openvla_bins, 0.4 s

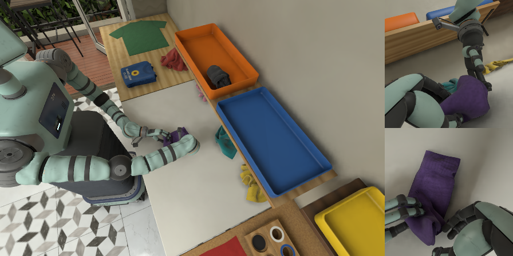R -117 110 942, -87 16 47, 50 21 84, 25, tips 12 21 104, 18 59 105, 3 57 105. L -141 71 995, 67 58 47, -74 52 43, 12, tips 14 -29 103, 18 -53 105, 4 -54 105. Base. Camera 1696, 1 -51 -86

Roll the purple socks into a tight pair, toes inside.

144 137 114 145 159 123 101 128 126 128 128 129 128 128 131 128 129 125 125 117 100 142 0 128 128 128 128 128 128 128 128 128 128 128 128
